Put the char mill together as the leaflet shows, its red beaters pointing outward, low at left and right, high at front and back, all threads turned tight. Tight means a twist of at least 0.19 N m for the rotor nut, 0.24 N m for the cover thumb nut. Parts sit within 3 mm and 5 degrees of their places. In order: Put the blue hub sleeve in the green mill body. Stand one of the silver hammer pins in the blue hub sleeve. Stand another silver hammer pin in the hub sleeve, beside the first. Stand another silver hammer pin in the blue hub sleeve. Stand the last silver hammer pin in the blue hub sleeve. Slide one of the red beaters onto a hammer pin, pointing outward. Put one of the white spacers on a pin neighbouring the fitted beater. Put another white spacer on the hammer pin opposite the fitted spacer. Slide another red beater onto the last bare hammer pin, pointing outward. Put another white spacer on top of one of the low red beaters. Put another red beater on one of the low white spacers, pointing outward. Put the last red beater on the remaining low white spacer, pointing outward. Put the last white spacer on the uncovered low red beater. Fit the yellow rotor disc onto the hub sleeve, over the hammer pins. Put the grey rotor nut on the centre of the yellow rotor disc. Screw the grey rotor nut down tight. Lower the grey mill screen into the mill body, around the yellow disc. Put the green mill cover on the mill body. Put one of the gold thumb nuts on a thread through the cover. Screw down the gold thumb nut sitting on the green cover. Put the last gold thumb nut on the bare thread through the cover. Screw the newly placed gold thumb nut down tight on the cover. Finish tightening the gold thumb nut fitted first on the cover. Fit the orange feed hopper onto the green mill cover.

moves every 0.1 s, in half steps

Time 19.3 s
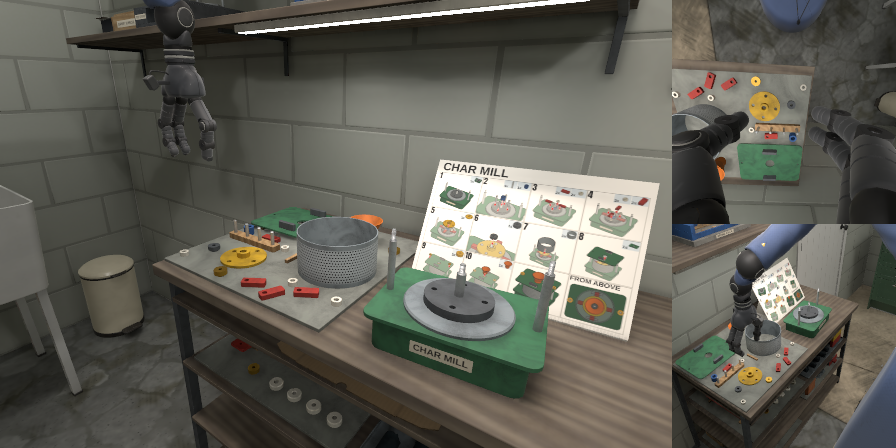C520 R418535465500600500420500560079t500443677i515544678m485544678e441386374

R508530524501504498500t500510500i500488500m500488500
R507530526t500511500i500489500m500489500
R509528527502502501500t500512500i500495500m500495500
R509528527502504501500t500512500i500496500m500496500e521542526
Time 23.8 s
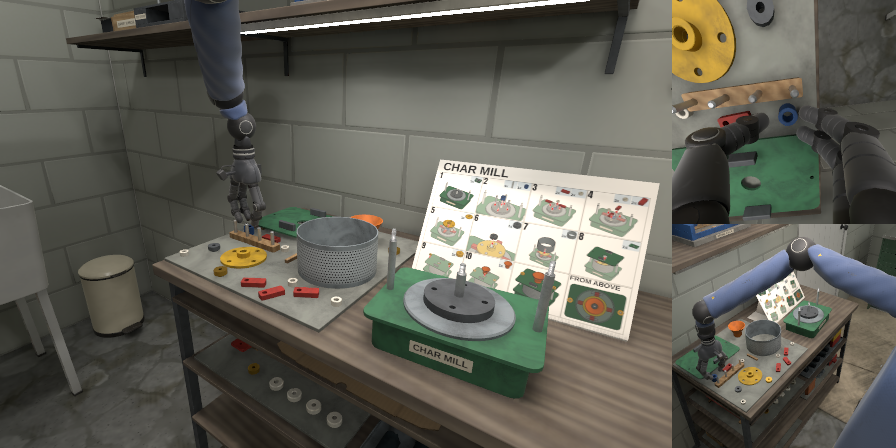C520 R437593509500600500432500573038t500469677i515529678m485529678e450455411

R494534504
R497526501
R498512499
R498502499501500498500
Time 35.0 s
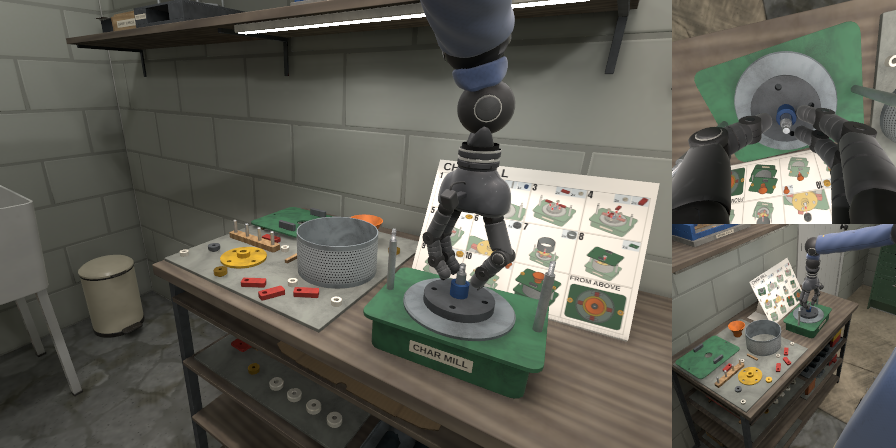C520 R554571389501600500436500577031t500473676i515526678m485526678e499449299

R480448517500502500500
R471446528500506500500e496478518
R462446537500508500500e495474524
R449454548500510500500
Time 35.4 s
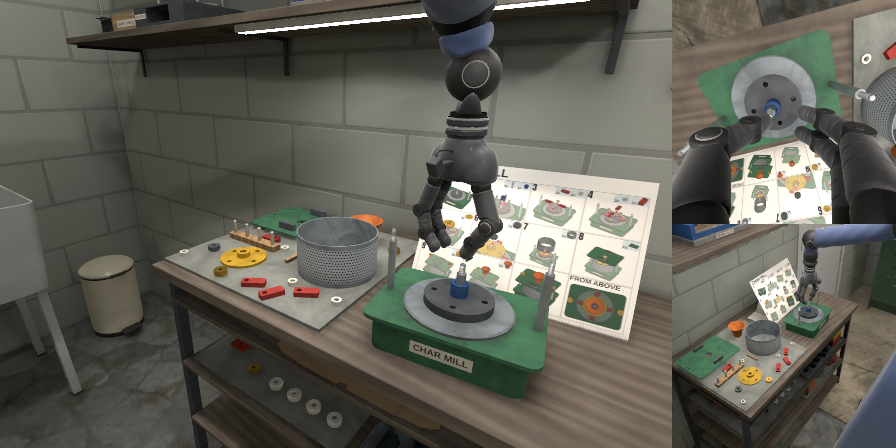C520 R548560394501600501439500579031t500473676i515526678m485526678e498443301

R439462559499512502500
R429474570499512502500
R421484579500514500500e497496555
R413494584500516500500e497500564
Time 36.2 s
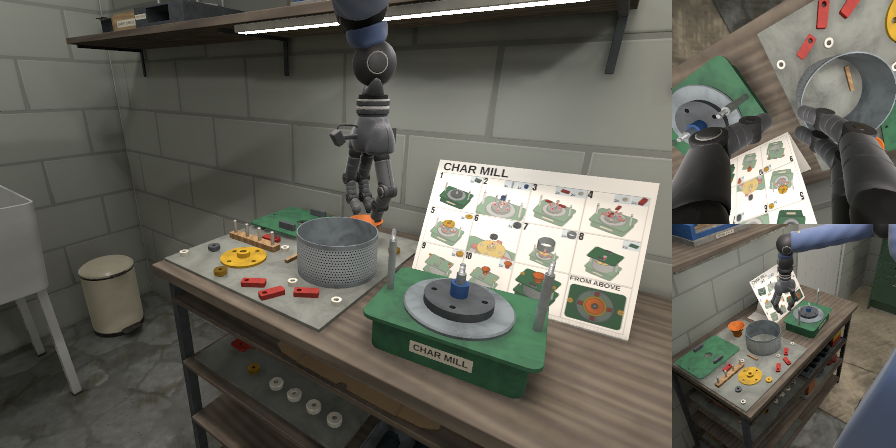C520 R515557428501600500459500591031t500473676i515526678m485526678e495439325

R410524587502518501500e488516581
R412526586502518501500
R412528586500516500500
R412530586502516501500
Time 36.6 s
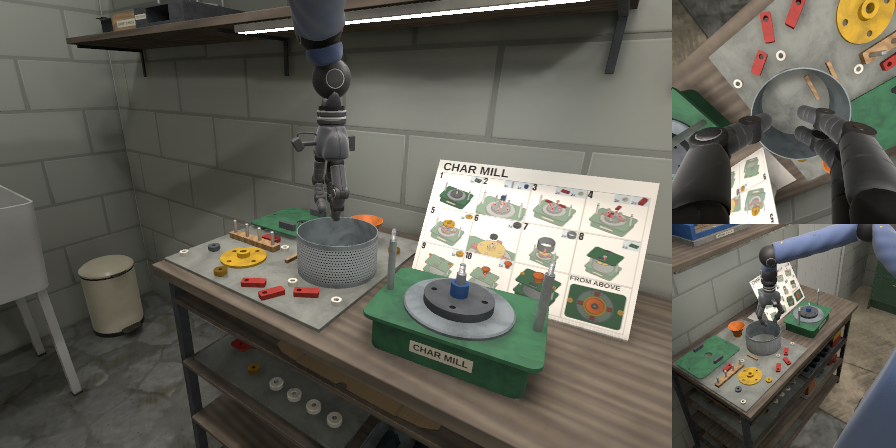C520 R496563447501600500471501596031t500473676i515526678m485526678e492443344

R413532584502516501500e480534584
R415534581504516502500e479534579
R417538582505516503500e480544571
R425542574507514504500e483550561
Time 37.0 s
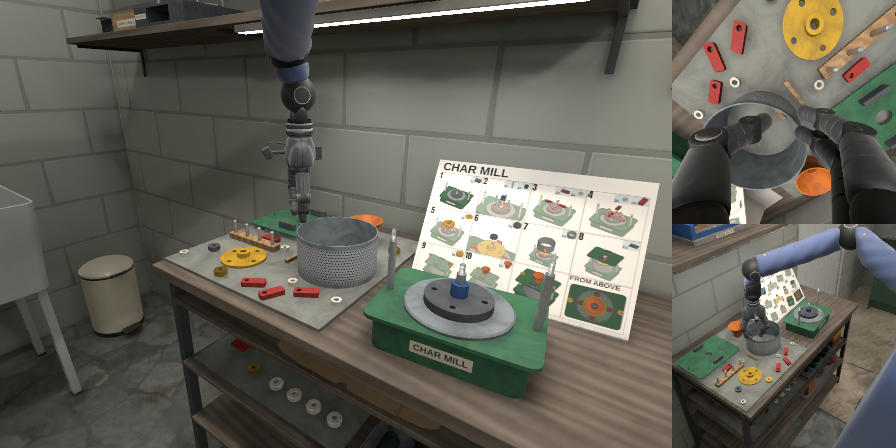C520 R478571465499600501484499599031t500473676i515526678m485526678e487450361

R434540565507512504500e483542552
R442538554505510503500
R453532546505510503500
R462528535505508503500
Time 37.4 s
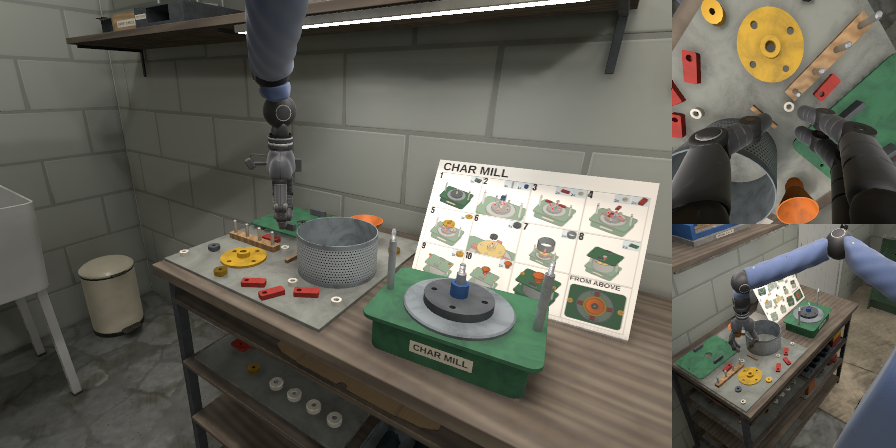C520 R465580478497600504492495600031t500473676i515526678m485526678e483458372

R471524526504504502500
R479518516502502501500
R488510510
R494502504
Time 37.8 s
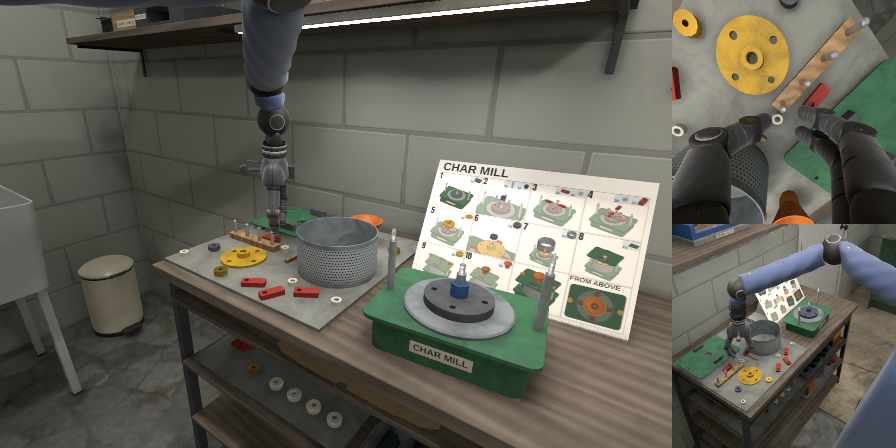C520 R461585482496600506495494600031t500473676i515526678m485526678e481463375

hold
hold
hold
R497498501
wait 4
R498498499
hold
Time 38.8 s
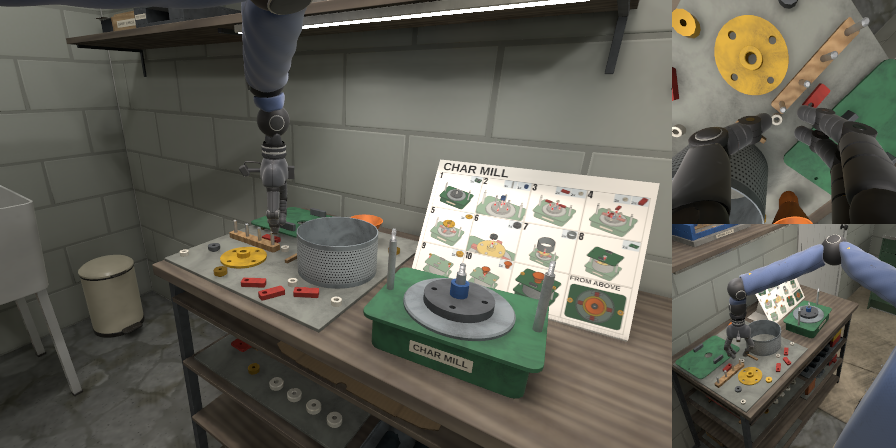C520 R461585482496600506495494600031t500473676i515526678m485526678e481463375

hold
hold
R496514500500502500500t500504500i500496500m500496500
R494530499
R495532497t500504500m500496500
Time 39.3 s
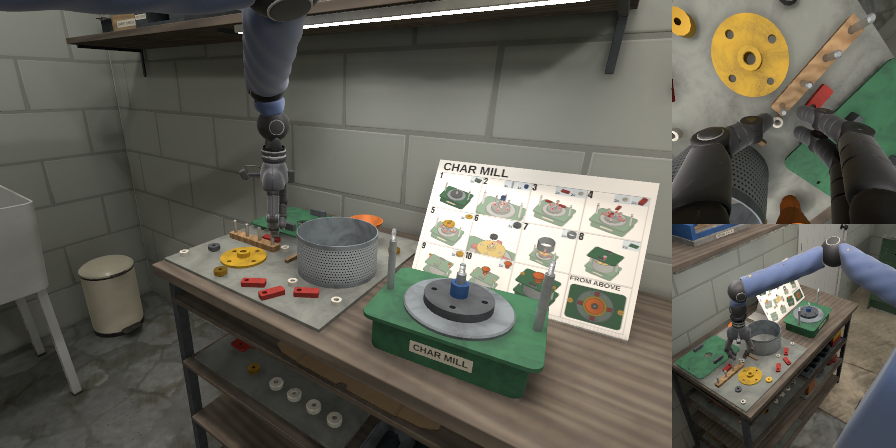C520 R461589482496600506495494600026t500475676i515524678m485523678e482466376

R496522498t500501500i500501500m500499500e496512509
R496512498t500503499i500498499m500498499e496506507
Rt500501500i500500501m500500501e497506505
Rt500503499i500498500m500498500
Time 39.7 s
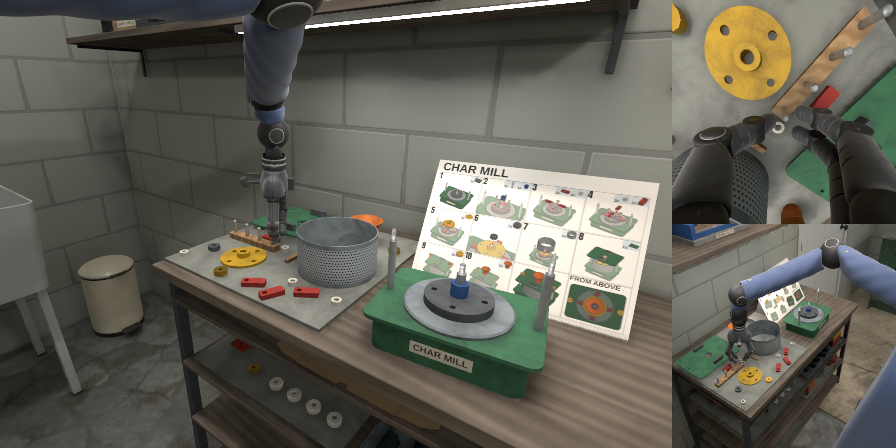C520 R460592481496600506495494600021t500478676i515522677m485521677e481466376

Rt500505498i500496499m500496499
Rt500502501i500497500m500496500
Rt500502502i500497501m500496501
Rt500501502i500497501m500497501
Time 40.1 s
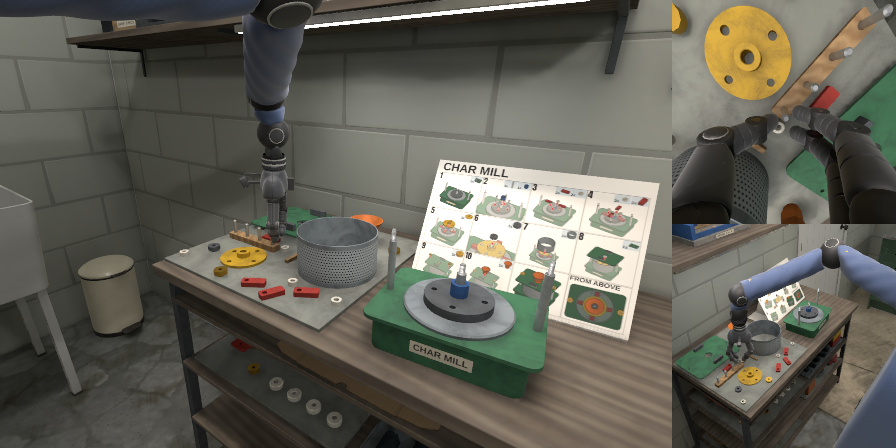C520 R460592481496600506495494600015t500481676i515519678m485518678e481467376

Rt500504500i500496500m500495500
Rt500506500i500495500m500494500
Ri500495500m500495500
Rt500505500i500495500m500495500
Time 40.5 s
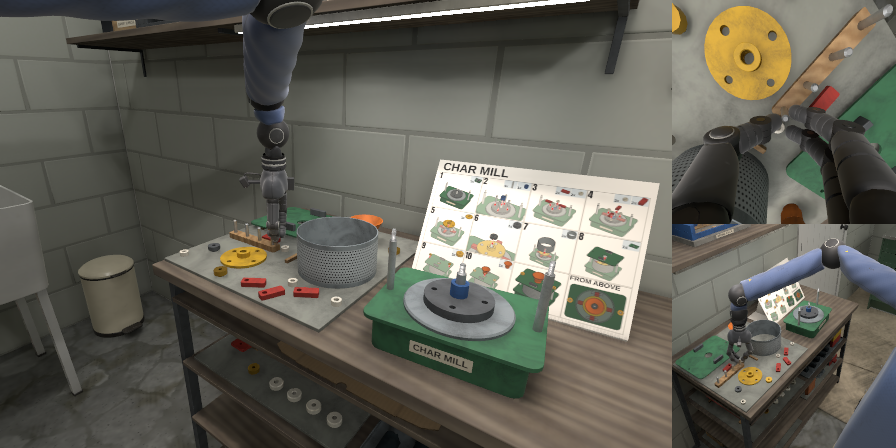C520 R460592481496600506495494600004t500486677i515514678m485512678e481467376

Rt500505500i500495500m500494500
Rt500502499i500499499m500499499
Rt500505497i500496498m500497498
R497498501t500508495i500493496m500496497
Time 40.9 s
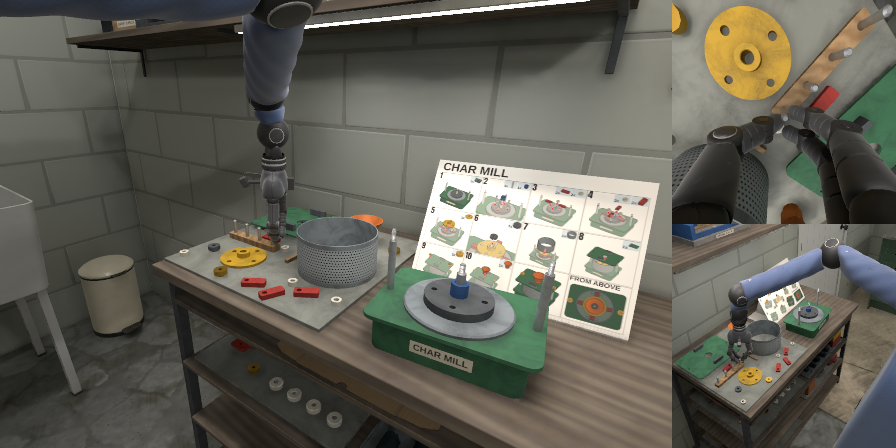C520 R460592481496600506495494600000t500489676i515513678m485508677e481467376

Rt500508496i500492497m500495498
Ri500491497
R497494501
R498488499
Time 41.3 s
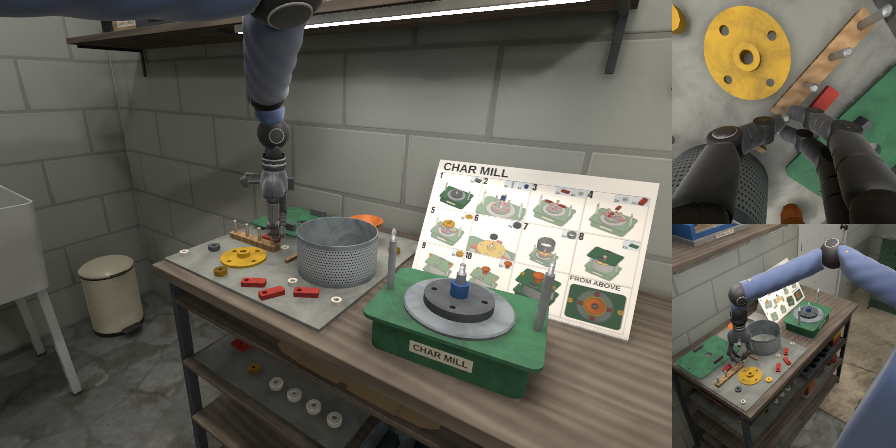C520 R460592482496600506495494600000t500490675i515513678m485505676e481466376

R496480498
R498474499
R503464495498500499500
R510456489496500498500
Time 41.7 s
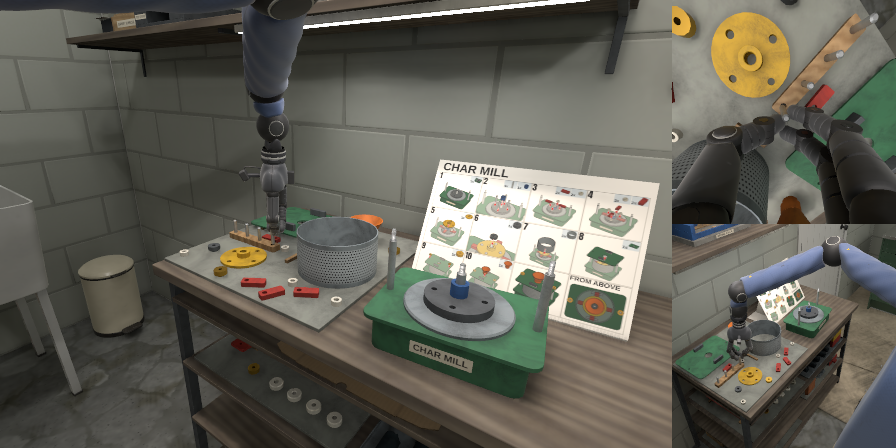C520 R461587481496600506495494600000t500490675i515513678m485505676e482463375

R516446481495500497500
R524440474495500497500
R535434466494500495500e504452479
R542434456493500496500
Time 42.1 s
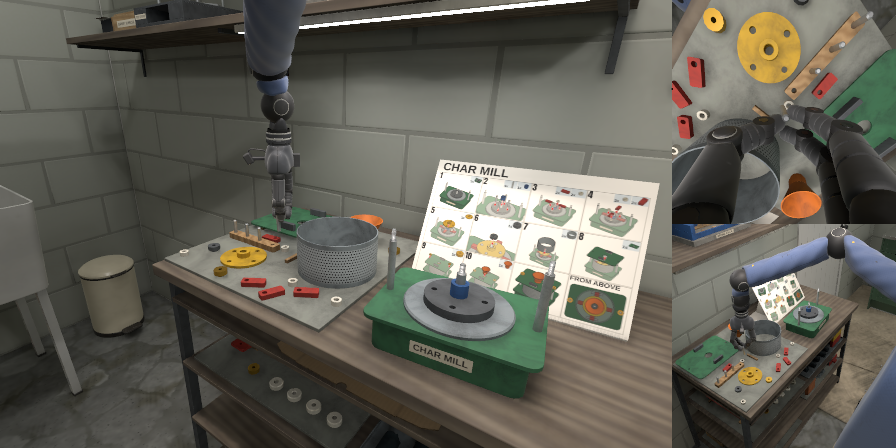C520 R467575475499600503495497600000t500490675i515513678m485504676e483455371

R553434448495502497500e507442463
R563444437e509436451
R571450430e516450436
R578458425e523472427
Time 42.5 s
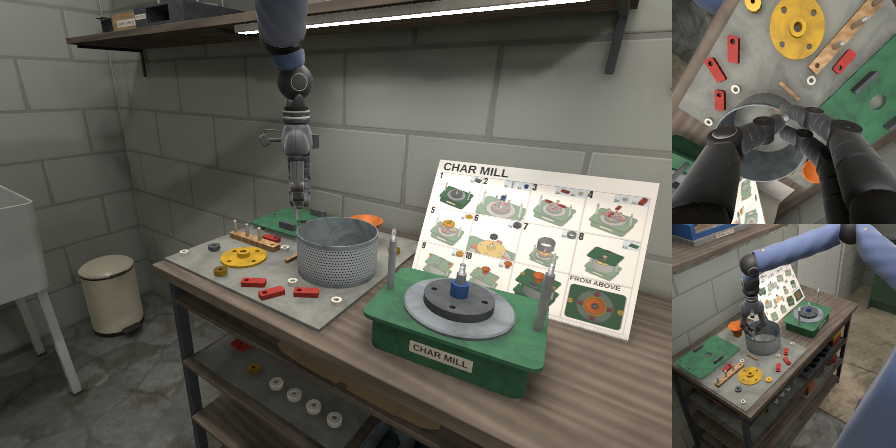C520 R481562462500600501496499600000t500490675i515513678m485505676e486442358

R580466419e524482425
R580472419498502499500e521488426
R583480418e520494428
R585482419498502499500e518496428
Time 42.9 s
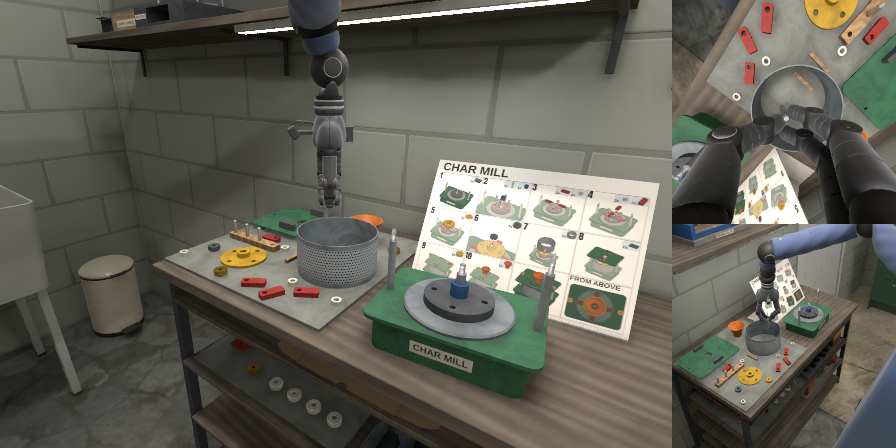C520 R499557445500600501497499600000t500490675i515513678m485505676e491438340

R586484418t500506498i500490496e516498428
R585486415498502499500e513500433
R585484415e512500436
R584484417e508498439
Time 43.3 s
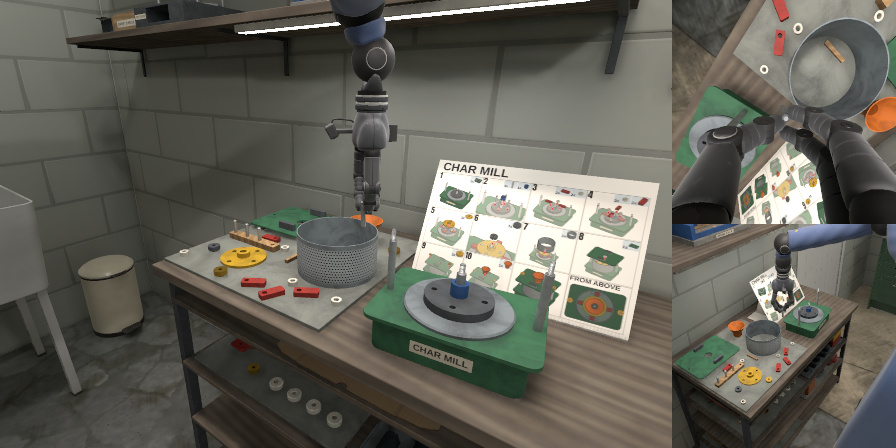C520 R519554426500600500498500600000t500490676i515513678m485505676e494436324

R584484417498502499500e507504445
R583482418e505504449
R583478418e504502453
R579476421500502500500e502498461
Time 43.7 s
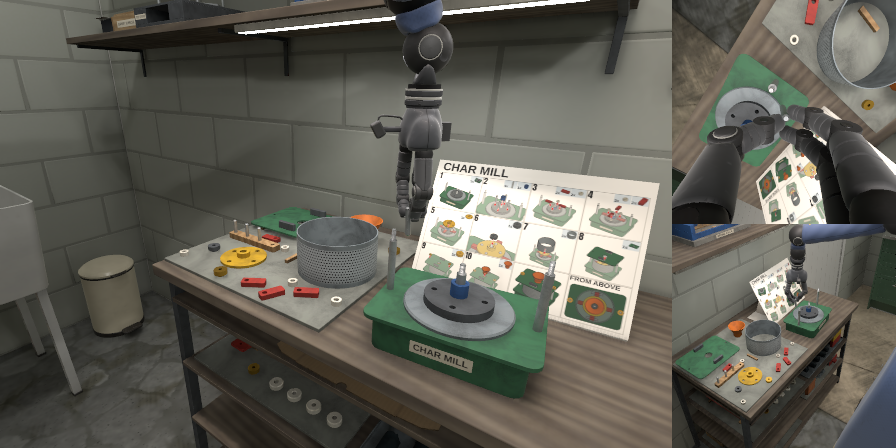C520 R538551408500600500499500600000t500490676i515513678m485505676e495436311

R573482425e501502462
R567490433503502499500e504510466
R559508440e508528470
R554520446502500501500e510538476
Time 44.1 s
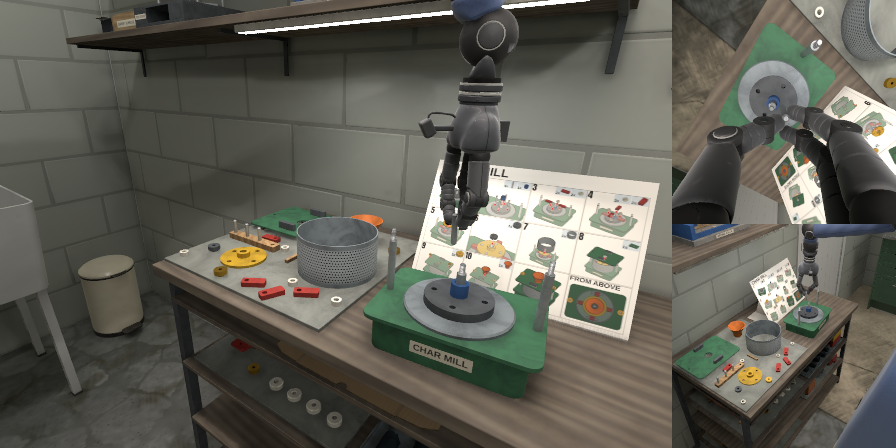C520 R554550394499600502500498600000t500490676i515513678m485505676e496437302

R544532457504500502500e510538485
R533538465
R522544473503502499500
R516546481504502500500
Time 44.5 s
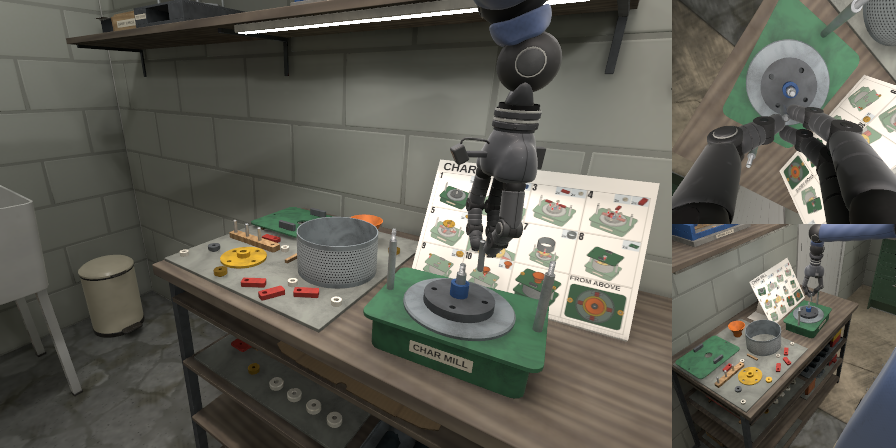C520 R562559386497600505501495600000t500490676i515513678m485505676e498444298

R509548487
R508540493
R503526495
R499514497
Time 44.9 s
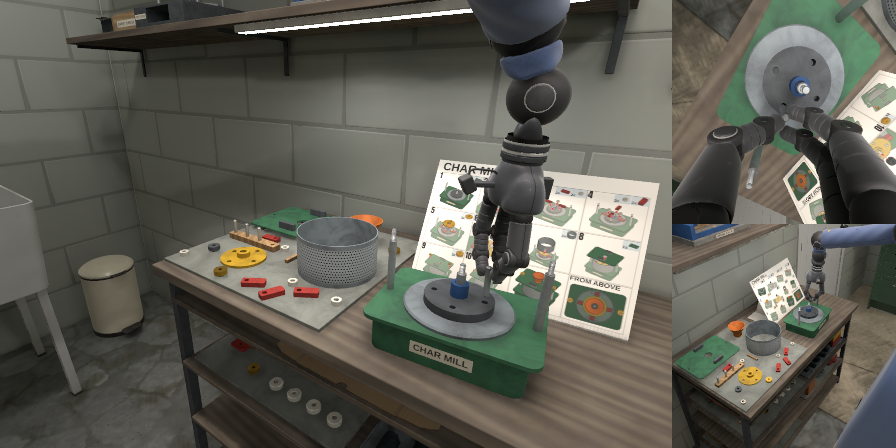C520 R565568383497600506501494600000t500490676i515513678m485505676e499450297

hold
hold
hold
hold
hold
